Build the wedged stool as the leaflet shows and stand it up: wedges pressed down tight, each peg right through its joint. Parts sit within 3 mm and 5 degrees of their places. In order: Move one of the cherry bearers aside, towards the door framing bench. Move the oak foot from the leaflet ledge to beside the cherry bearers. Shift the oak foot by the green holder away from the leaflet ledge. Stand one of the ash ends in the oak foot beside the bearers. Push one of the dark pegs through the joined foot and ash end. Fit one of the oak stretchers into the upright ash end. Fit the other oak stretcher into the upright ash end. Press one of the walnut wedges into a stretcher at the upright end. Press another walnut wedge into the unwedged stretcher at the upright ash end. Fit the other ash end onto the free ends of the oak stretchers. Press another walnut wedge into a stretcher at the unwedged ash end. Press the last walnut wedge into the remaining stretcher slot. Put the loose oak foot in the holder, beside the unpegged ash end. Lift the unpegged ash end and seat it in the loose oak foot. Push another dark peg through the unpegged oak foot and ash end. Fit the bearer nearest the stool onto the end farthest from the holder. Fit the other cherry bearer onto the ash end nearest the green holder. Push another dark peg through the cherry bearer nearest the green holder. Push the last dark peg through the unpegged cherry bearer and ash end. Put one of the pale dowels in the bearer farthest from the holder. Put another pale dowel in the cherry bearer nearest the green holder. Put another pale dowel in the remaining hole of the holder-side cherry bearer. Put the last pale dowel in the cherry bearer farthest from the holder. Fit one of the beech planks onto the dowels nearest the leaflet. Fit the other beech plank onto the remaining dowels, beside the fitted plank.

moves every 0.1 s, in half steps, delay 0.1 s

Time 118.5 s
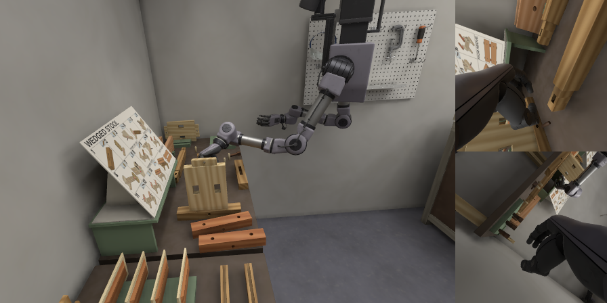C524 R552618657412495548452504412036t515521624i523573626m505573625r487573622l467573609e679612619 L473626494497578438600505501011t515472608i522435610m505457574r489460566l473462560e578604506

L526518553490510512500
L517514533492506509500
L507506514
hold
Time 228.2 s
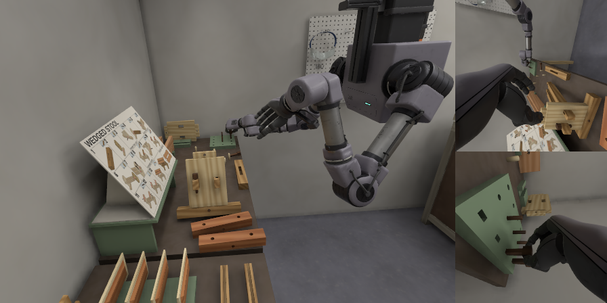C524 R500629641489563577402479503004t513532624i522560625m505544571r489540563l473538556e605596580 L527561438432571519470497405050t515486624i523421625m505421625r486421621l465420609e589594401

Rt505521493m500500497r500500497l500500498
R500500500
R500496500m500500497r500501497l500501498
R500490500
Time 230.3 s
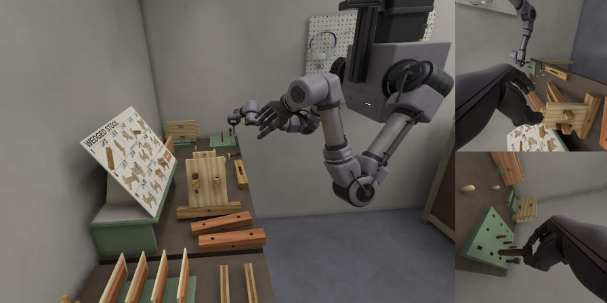C524 R505608616498572569405478521005t514532624i522560626m505545563r488543556l472540551e606601570 L528561437432571518471497404050t515486624i523421625m505421625r486421621l465420609e590594399

B495533517
B493542523
B491550528
B489557531
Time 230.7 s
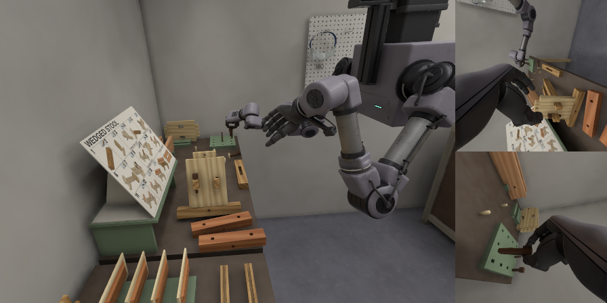C524 R501607592494572569404478515005t515532624i522560626m505545563r488543556l472540551e604601550 L534561414431571514476497403050t515486624i523421625m505421625r486421621l465420609e599594378

B489561533
B488563535
B488564535
B488563535
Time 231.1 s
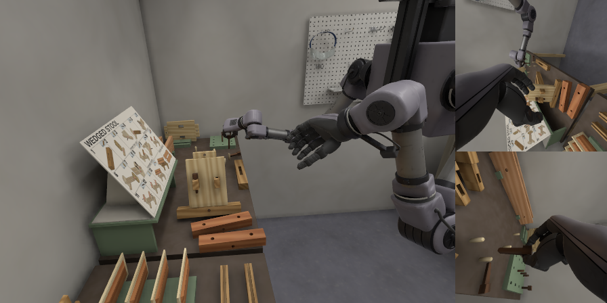C524 R497608550487573568403478505005t515532624i522560626m505545563r488543556l472540551e604601517 L548561376430571507487497401050t515486624i523421625m505421625r486421621l465420609e618594346

B489559533
B490554530
B491547526
B493539521
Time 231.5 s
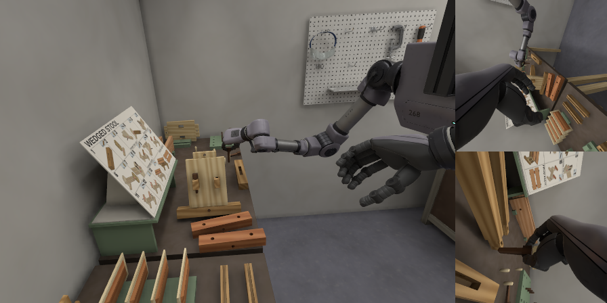C524 R498608510481573566402478496005t515532624i522560626m505545563r488543556l472540551e607601490 L565561342429571500496497400050t515486624i523421625m505421625r486421621l465420609e636594320

B495529516
B497517510
hold
hold
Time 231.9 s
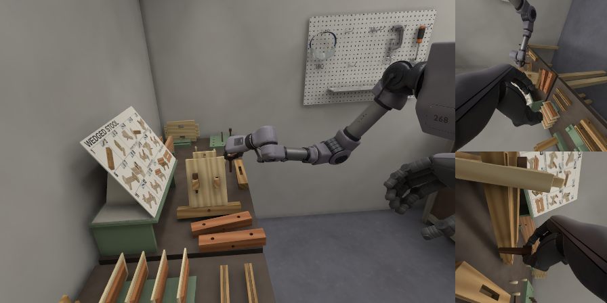C524 R499608492478573565403478491005t515532624i522560626m505545563r488543556l472540551e608601480 L574561328429571497500497400050t515486624i523421625m505421625r486421621l465420609e644594311

hold
hold
hold
hold
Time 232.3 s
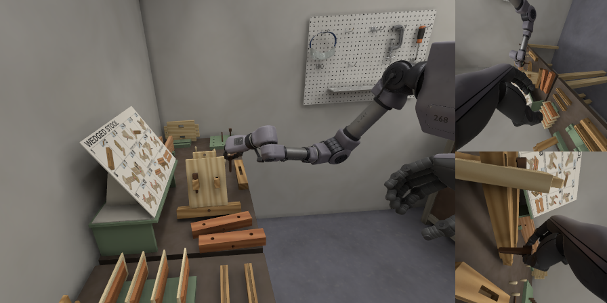C524 R499608493478573565403478491005t515532624i522560626m505545563r488543556l472540551e608601480 L574561328429571497500497400050t515486624i523421625m505421625r486421621l465420609e643594312

hold
R506488502498500499500
R515472504494500498500
R528448507491500495500
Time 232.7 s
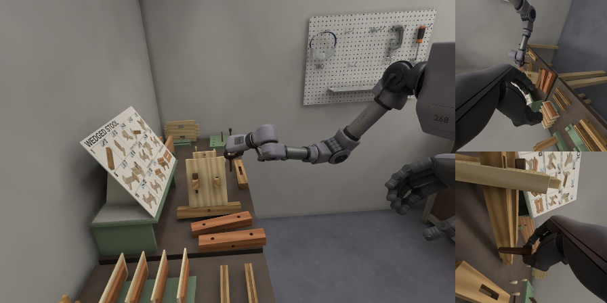C524 R501605493479574564403479492005t515532624i522560626m505545563r488543556l472540551e608600483 L574561328429571497500497400050t515486624i523421625m505421625r486421621l465420609e643594312

R536432504489498491500
R530428489491500492500
R519430471494506495500
R498436446498512499500
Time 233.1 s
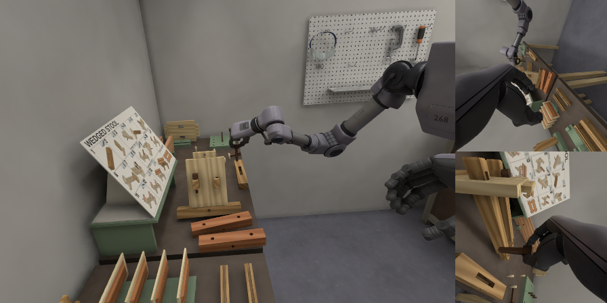C524 R507590491483579559402483494005t515533624i522560626m505545563r488543556l472540551e605597486 L574562328429571497500497400050t515486624i523421625m505421625r486421621l465420609e643594312

R478446427502516501500
R474446413504516501500
R478446411506512500500
R485442409506508500500
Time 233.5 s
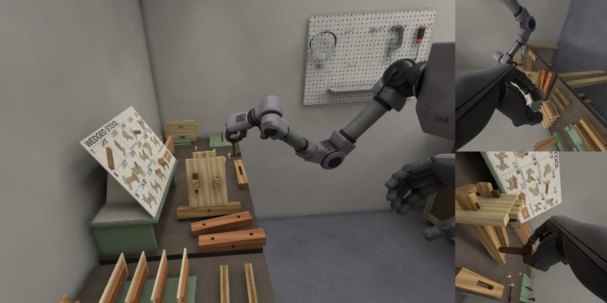C524 R503578474488578562402482504004t515533624i522560626m505545563r488543556l472540551e592595456 L574561328429571497501496400050t515486624i523421625m505421625r486421621l465420609e643594312

R491442411506506500500
R493444418506504500500
R491454427506502500500
R477482444502502501500
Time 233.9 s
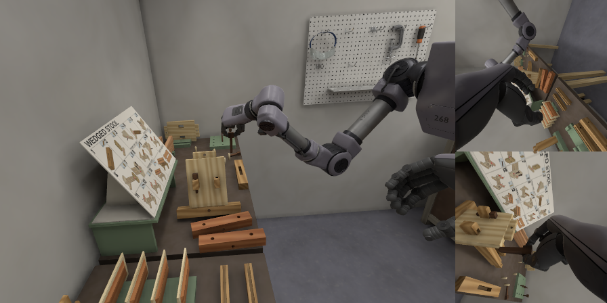C524 R501566456491575566402482506004t515533624i522560626m505545563r488543556l472540551e586587434 L574561328429571497501497400050t515486624i523421625m505421625r486421621l465420609e643594312

R463518466496502502500
R451552487490504502500
R446572502486506504500
R452580514486504504500
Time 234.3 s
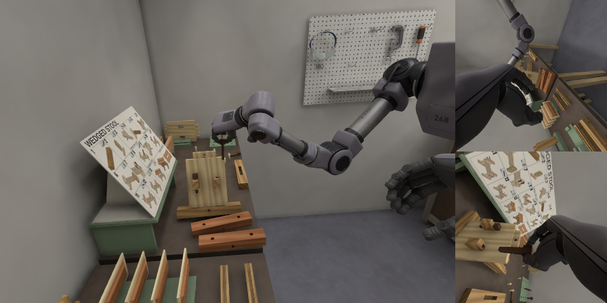C524 R491575451492579561402481511004t515533624i522560626m505545563r488543556l472540551e584585433 L574561328429571497500497400050t515486624i523421625m505421625r486421621l465420609e643594312

R461580522489504504500
R478560520492502504500
R490540518t504521492
R497520510
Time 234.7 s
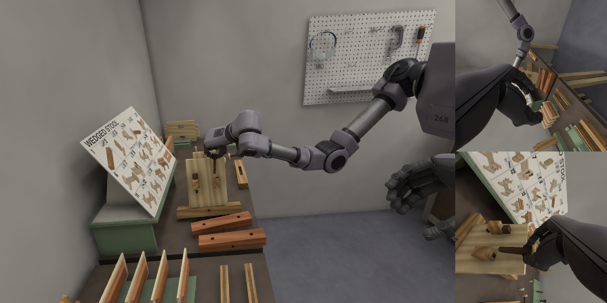C524 R485589455492582557403480514004t515533624i522560626m505545563r488543556l472540551e584587439 L574561328429571497500497400050t515486624i523421625m505421625r486421621l465420609e643594312

hold
hold
hold
hold
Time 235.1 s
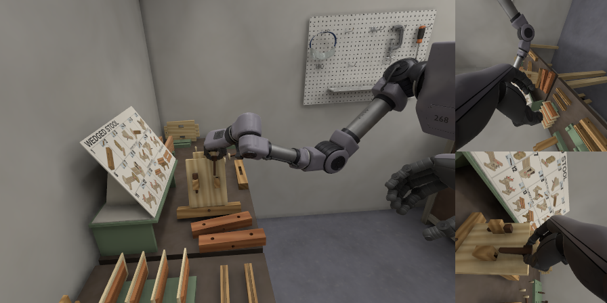C524 R485589455491582557403480514004t514534624i522560626m505545563r488543556l472540551e585587439 L574561328429571497500497400050t515486624i523421625m505421625r486421621l465420609e643594312

hold
R500500503
R502502504500498497500
R500504506501496496500
R499506507501496496500
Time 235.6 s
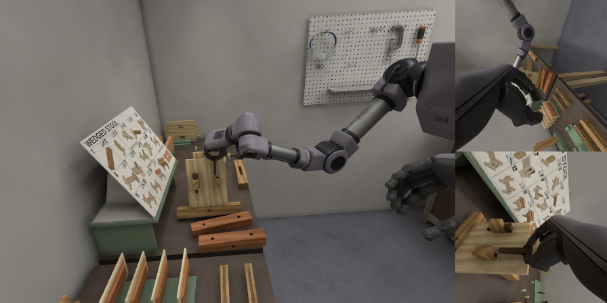C524 R485590456492582556403481513003t514534624i522560626m505545563r488543556l472540551e584587440 L574561328429571497500497400050t515486624i523421625m505421625r486421621l465420609e643594312

R502506507501494496500
R502504507501494496500
R500504506503496497500
hold
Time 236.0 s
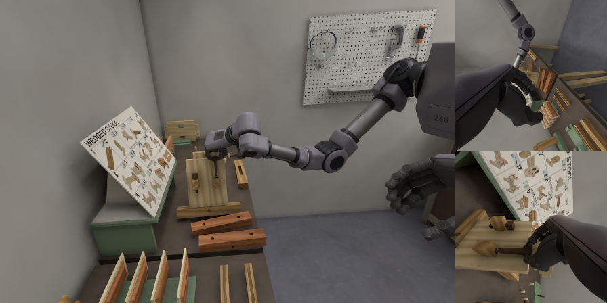C524 R485591458492582557402484509003t514534624i522560626m505545563r488543556l472540551e585588441 L574561328429571497500497400050t515486624i523421625m505421625r486421621l465420609e643594312

R500502500t505519493i498478490
R501504498
R500508497
R501510496
